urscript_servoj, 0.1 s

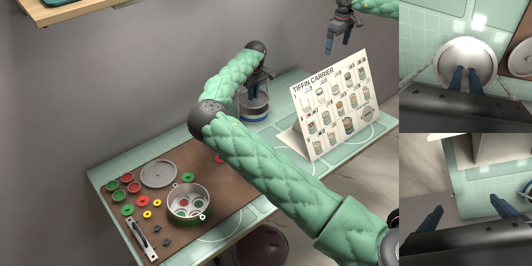R joints 112 69 -99 100 -81 100 -149, 732 -520 240, 0 0 -100, 1 100 0, 110. L joints 99 8 -101 74 -79 83 -119, 860 -158 102, 0 0 -100, 7 100 0, 17. Torso joints 539. Base. Camera 65 690 946, 61 -42 -67, -62 -78 -8
servoj([1.9490, 1.2118, -1.7249, 1.7490, -1.4116, 1.7407, -2.5939]) # right
rq_move(0) # right
servoj([1.7323, 0.1379, -1.7571, 1.2962, -1.3789, 1.4540, -2.0782]) # left
rq_move(216) # left
set_torso([0.539])
set_base([0.000, 0.000, 0.0000])

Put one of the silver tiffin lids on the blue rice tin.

servoj([1.7168, 0.1384, -1.7642, 1.2998, -1.3913, 1.4384, -2.0745]) # left
rq_move(255) # left
set_base([0.000, 0.000, 0.0003])
